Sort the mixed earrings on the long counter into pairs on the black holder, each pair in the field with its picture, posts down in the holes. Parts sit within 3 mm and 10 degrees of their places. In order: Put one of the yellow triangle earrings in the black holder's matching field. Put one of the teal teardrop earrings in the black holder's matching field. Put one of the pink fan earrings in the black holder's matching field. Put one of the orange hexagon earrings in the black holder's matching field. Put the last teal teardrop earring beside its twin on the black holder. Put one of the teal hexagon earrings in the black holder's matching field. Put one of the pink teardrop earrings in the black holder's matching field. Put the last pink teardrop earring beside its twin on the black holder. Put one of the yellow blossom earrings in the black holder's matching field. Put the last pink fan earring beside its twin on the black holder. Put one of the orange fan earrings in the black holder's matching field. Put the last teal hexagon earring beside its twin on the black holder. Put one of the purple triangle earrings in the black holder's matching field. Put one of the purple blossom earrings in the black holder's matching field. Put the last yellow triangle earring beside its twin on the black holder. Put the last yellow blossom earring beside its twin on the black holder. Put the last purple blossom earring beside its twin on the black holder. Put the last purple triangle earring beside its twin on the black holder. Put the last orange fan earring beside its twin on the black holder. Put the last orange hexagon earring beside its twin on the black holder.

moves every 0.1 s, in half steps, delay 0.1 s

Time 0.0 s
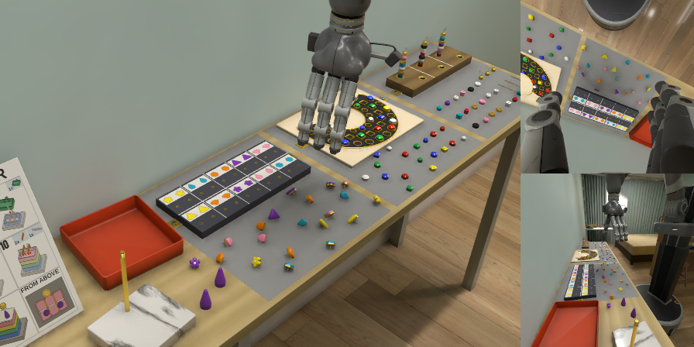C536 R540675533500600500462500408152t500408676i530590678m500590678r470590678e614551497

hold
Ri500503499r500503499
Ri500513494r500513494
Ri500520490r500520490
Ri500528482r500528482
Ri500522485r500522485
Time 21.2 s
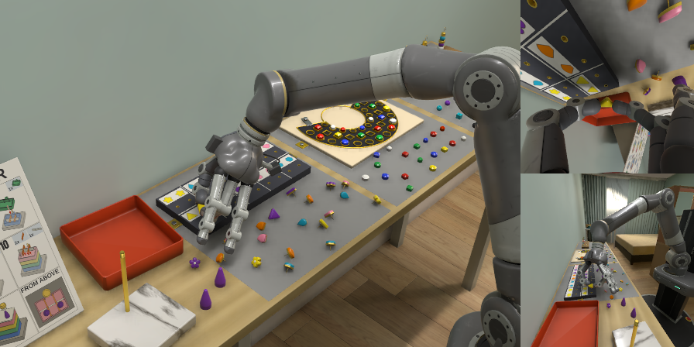C536 R478724519450584479530494405017t500477658i530613666m500518660r470613666e591629485

R498514500e503506516
Re503504508
hold
hold
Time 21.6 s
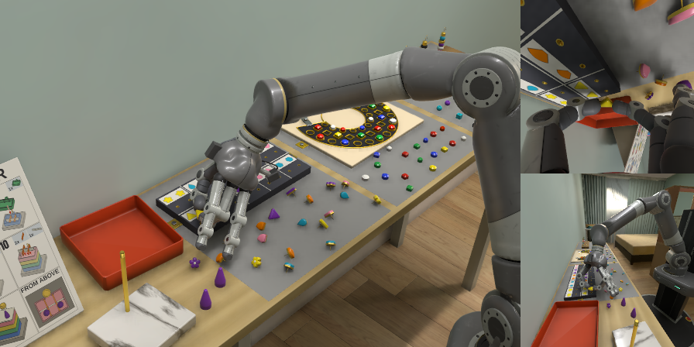C536 R477727518449583478530494405017t500477658i530613666m500518660r470613666e592631489

hold
R502504500502498498500
R502510498504498496500e499504506
R500512498504498496500e499506510
R500512500e499506510
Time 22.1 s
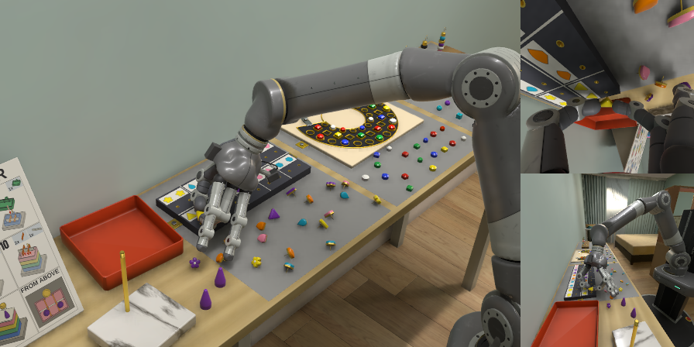C536 R478728518450584479531495405017t500477658i530613666m500518660r470613666e592631489

R500510500e501504512
R500508500e503504512
Re503504506
R500502500
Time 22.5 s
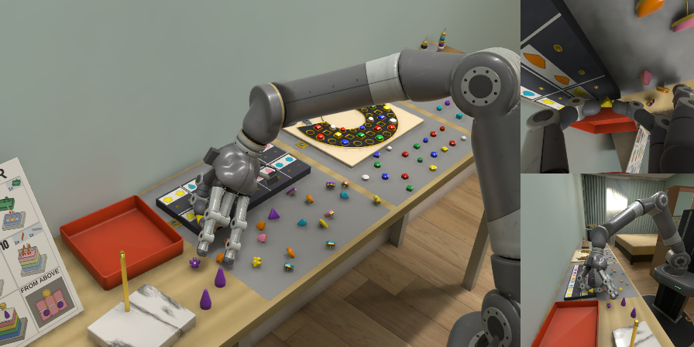C536 R478730518451585479532495405017t500477658i530613666m500518660r470613666e592632491

hold
hold
Rt500501499m500499499
Rt500499500m500499500
Rt500498500m500502500
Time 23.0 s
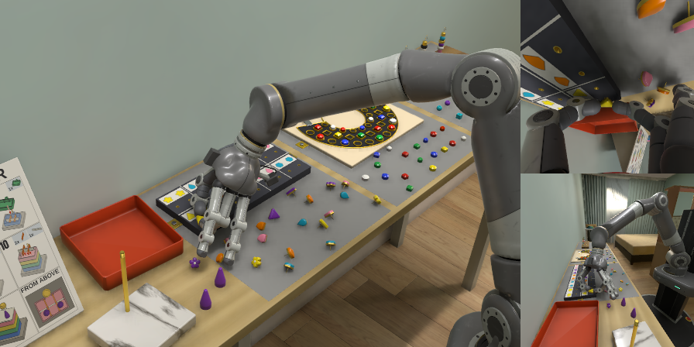C536 R478730518451585479532495405017t500477658i530613666m500518660r470613666e592632492

Rt500497500m500503500
Rt500496500i500503498m500506500r500503498
Rt500498500i500507495r500506495
Ri500508493r500508493
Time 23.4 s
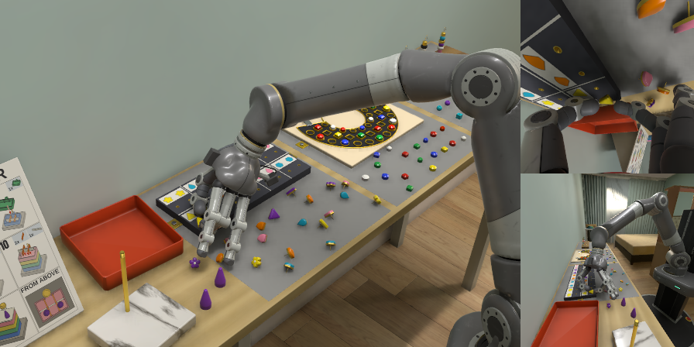C536 R478730518451585479532495405024t500474658i530615665m500522660r470615665e592632492

Ri500507494r500507494
R500496500i500504496r500506495
R500488500r500504497e506498501
R503472494502496496500i500505496e508496499
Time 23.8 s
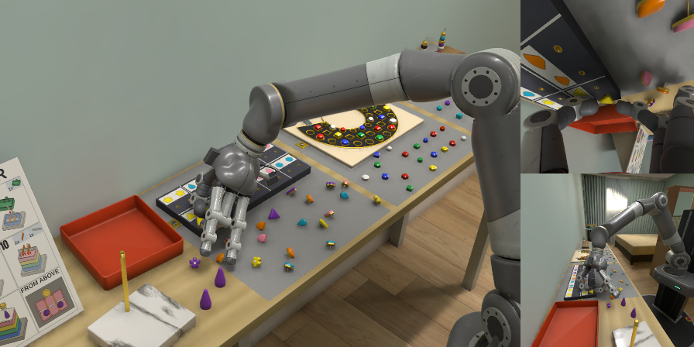C536 R478730518451585479532495405027t500474658i530619662m500524660r470623658e592632492

R509454483505488488500i500503497r500501499e501492488
R515452463512476477500i500503497
R521466440519462464500i500505496
R528492429524454456500i500503497r500503497
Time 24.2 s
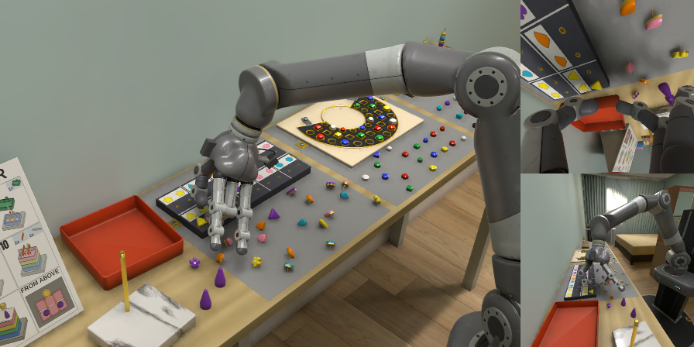C536 R481721512465591480544497410027t500474658i530619662m500524660r470622659e592631489

R532516427530452455500
R527534435529460463500i500505496
R518544454522472474500i500505496
R512542475513484485500i500508493
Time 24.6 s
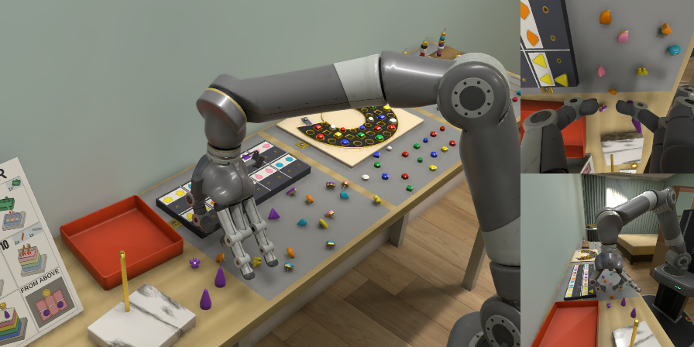C536 R487725498497600494569497428027t500474658i530620662m500524660r470623659e583630481

R505528490505492494500i500504496
R502514496
hold
R500500498
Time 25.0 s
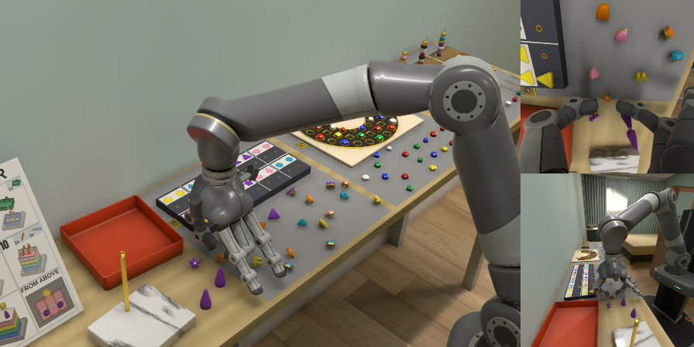C536 R489731496502600498573497432027t500474658i530624657m500524660r470623659e579631480

hold
hold
R500508502
R500516504
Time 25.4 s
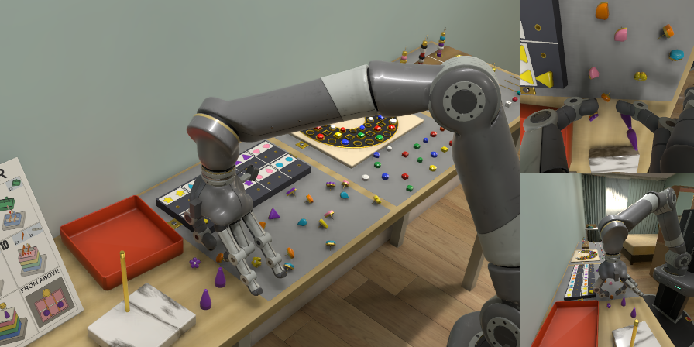C536 R488731496502600498573497432027t500474658i530625657m500524660r470623659e579631480

R500520502
R502518502
R502512500
R500506500500502500500
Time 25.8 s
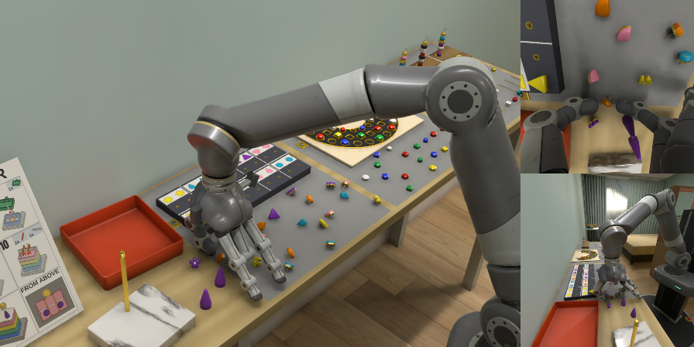C536 R489735496502600498573497432027t500474658i530625657m500524660r470623659e578632482

R500502500
R504502498
R507500493
R511498489
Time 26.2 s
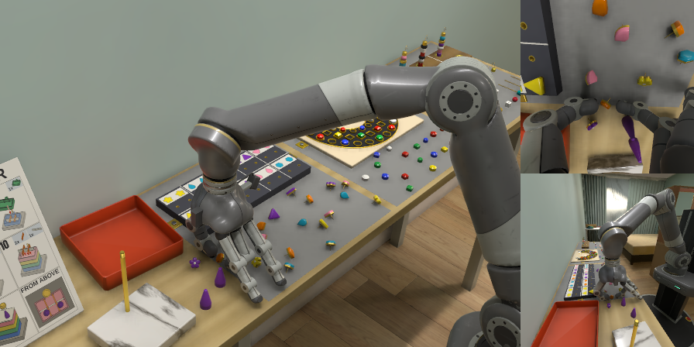C536 R489736496502600498573497431027t500474658i530625657m500524660r470623659e579632482

R513500489
R515500487
R515500487
R515500485
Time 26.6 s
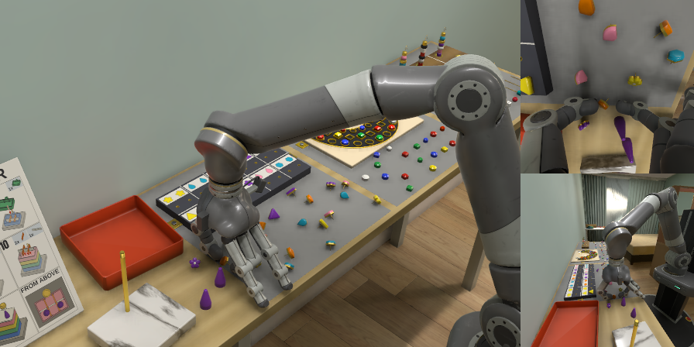C536 R492736493502600498573497431027t500474658i530625657m500524660r470623659e581630480

R515498485
R515500487
R515500487
R513500487
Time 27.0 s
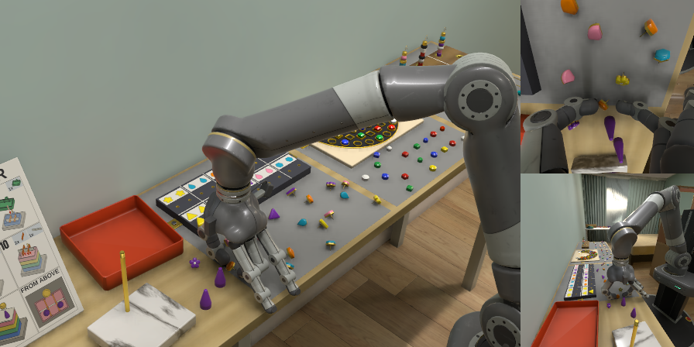C536 R495736490502600498573497431027t500474658i530625657m500524660r470623659e583628477

R513500487
R513500489
R509498493
R504498496
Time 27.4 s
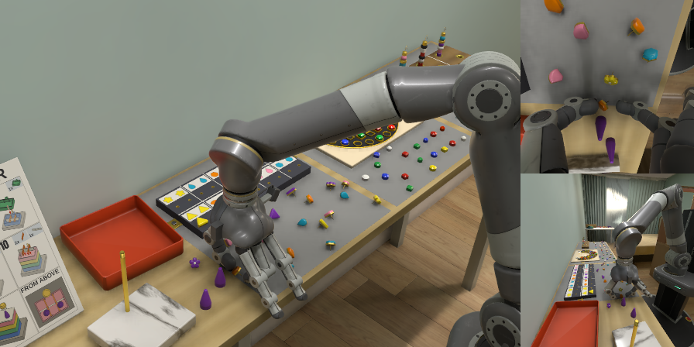C536 R498736487502600498573497431027t500474658i530625657m500524660r470623659e586627475

R500500500
hold
R496492502
R496484504
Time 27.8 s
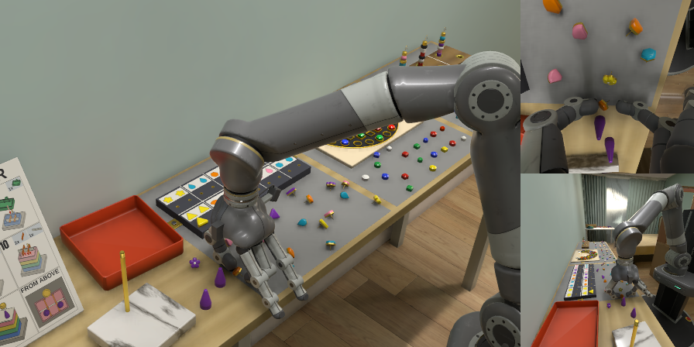C536 R498735487502600498573497431027t500474658i530625657m500524660r470623659e586627474

R496478502
R498478502
R500486500
hold
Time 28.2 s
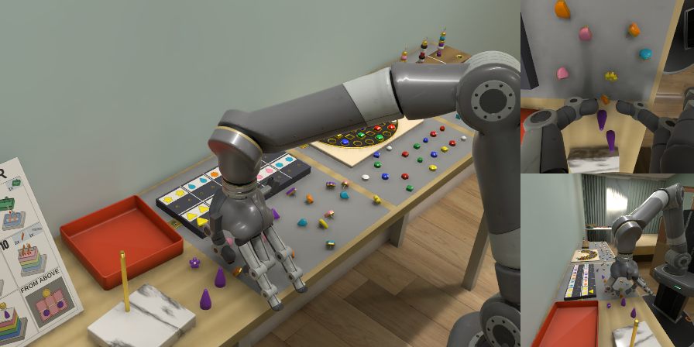C536 R498731488502600498573497431027t500474658i530625657m500524660r470623659e587626474

R498498500
hold
R500502500500498500500
R498510500500496500500
